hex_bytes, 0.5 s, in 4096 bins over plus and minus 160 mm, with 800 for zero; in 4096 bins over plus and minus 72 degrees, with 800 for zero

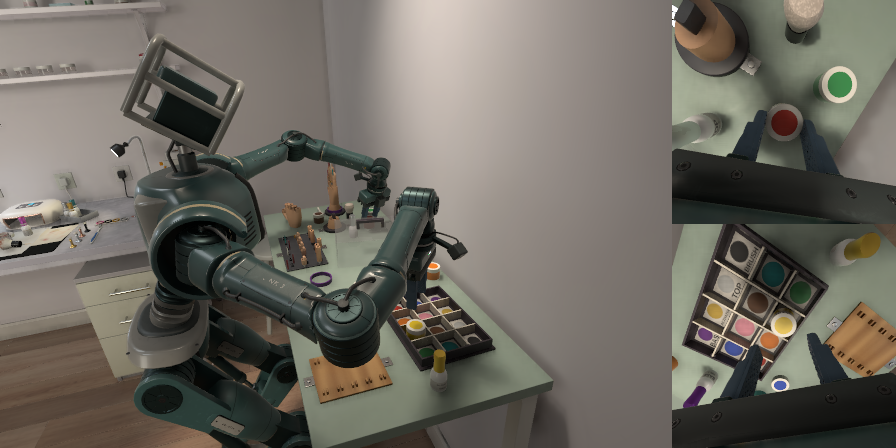R 136 476 664, -1 100 0, -48 0 -88, 54. L 83 552 1278, -19 94 29, 83 0 55, 41. Base. Camera 596, -3 41 91, 100 7 0

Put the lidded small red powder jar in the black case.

80080080080080080083681D80880E7FF6A77FF810800800800
